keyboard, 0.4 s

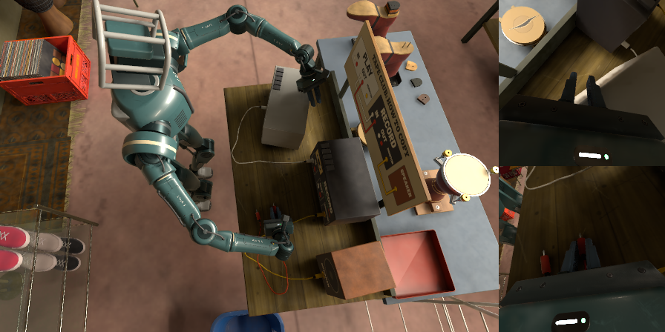R 111 1199 241, -8 59 81, 99 0 10, 15. L 288 1052 680, 34 78 -53, -84 0 -54, 20. Base. Camera 1215, 0 94 35, 100 0 0

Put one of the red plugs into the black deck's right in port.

R> r4 w1 x14
